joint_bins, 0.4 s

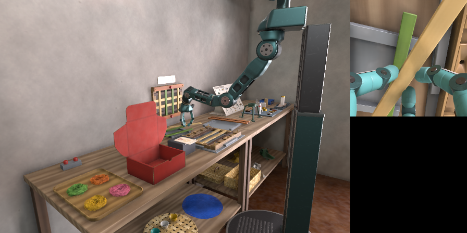R joints 10 32 72 -21 -71 -145, 594 -129 73, -1 1 -100, -72 69 2, 22, tips 0 -23 152, 15 9 151, -15 9 151. Torso joints 713. Base. Camera 32 1280 492, 40 -89 -23, -91 -41 -3

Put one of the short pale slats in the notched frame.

145 85 202 96 57 189 12 128 128 128 128 128 128 128 128 128 128 128 128 128
